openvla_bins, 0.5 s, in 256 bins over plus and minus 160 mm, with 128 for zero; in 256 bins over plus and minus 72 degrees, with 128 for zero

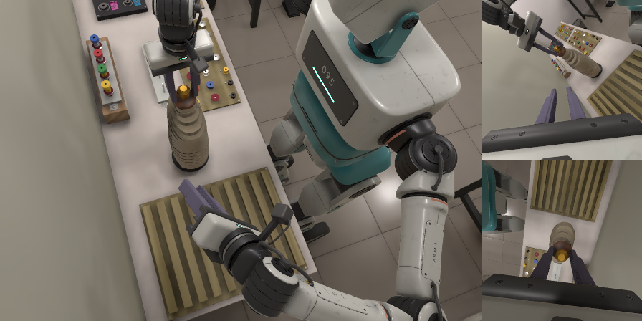R -133 -159 846, -9 40 91, -92 32 -23, 42. L -90 57 681, -50 -44 74, 65 37 66, 25. Base. Camera 1057, 8 -39 -92

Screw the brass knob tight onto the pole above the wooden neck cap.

128 128 128 136 90 41 83 128 128 128 128 128 128 50 128 128 128
